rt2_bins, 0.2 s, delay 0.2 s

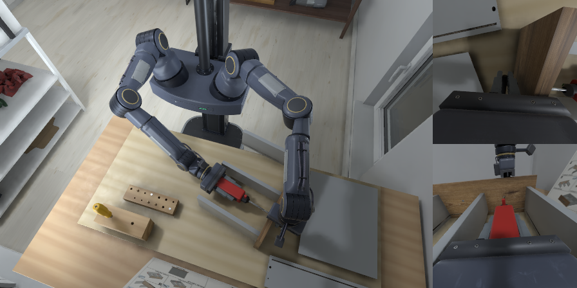R 529 313 78, 27 96 -11, 96 -27 1, 42. L 598 501 80, 0 2 -100, -25 -97 -2, 11. Base. Camera 854 364 988, -48 -17 -86, -31 95 -2

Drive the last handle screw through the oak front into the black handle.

0 128 128 128 128 128 128 181 128 128 128 128 128 128 255 128 128 128
